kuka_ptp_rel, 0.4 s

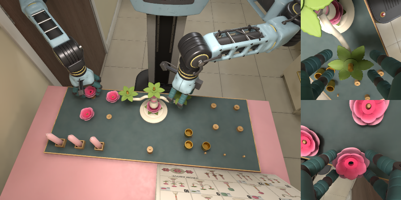R joints 70 72 -85 116 -102 81 -64, 410 -297 59, 0 0 -100, 32 -95 0, 41, tips 19 -28 131, 19 29 131, -19 28 131, -19 -28 131. L joints 86 30 -87 100 87 -92 41, 455 71 145, 0 0 -100, -87 49 0, 56, tips 19 36 131, 19 -36 131, -19 -36 131, -19 36 131. Torso joints 685. Base. Camera 783 -6 696, -48 -5 -87, -9 100 -1

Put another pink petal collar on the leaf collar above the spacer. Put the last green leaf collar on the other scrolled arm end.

R: PTP_REL {A1 3.53, A2 -4.80, A3 3.00, A4 6.93, A5 2.78, A6 7.12, A7 9.99}
R: GRIP(26.4)
L: GRIP(56.8)
